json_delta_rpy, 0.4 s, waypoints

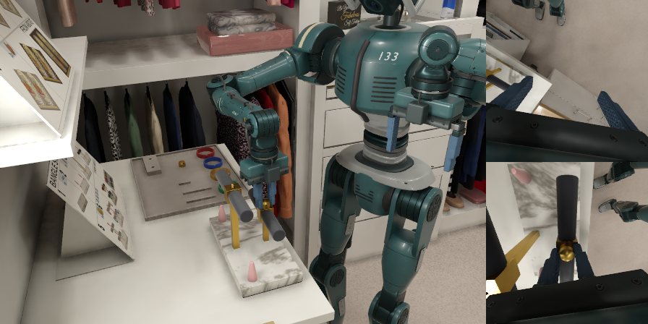R 439 -37 145, -1 0 -100, -98 19 1, 24. L 308 267 338, 0 0 -100, 0 100 0, 110. Base. Camera 1034 617 710, -56 -69 -46, -77 64 -4

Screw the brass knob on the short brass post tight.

{"right": {"position": {"x": 0.4, "y": -0.6, "z": 1.0}, "rotation": {"roll": -0.3, "pitch": -0.2, "yaw": -51.0}, "grip": 0.00}, "left": {"position": {"x": -0.1, "y": 0.0, "z": 0.1}}}
